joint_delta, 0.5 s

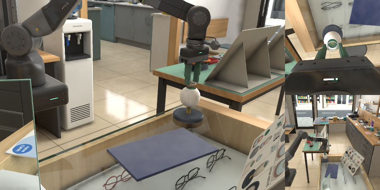R joints -45 55 54 0 70 45, 568 413 951, 0 0 -100, 0 -100 0, 40. Torso joints 479. Camera 1195 -416 1264, -69 64 -35, 67 74 4

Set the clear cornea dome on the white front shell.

R501512506500482499497
